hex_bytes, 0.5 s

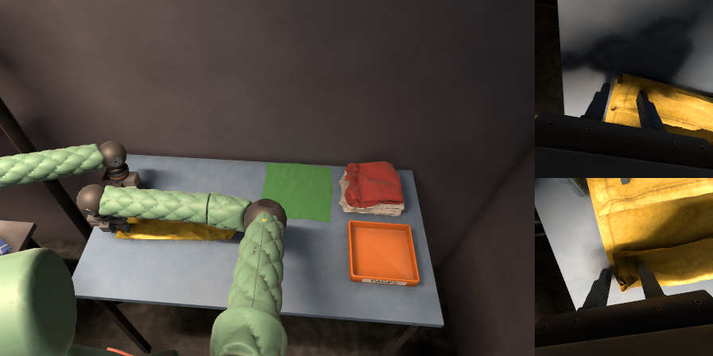R -505 1081 668, 2 99 14, 100 -2 -2, 42. L -502 1080 785, 0 99 -14, 100 0 -2, 42. Base. Camera 1097, -1 77 63, 100 1 0

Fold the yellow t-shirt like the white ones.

7FC8417FD8007FF801CF0805848803800800800C8C800800800
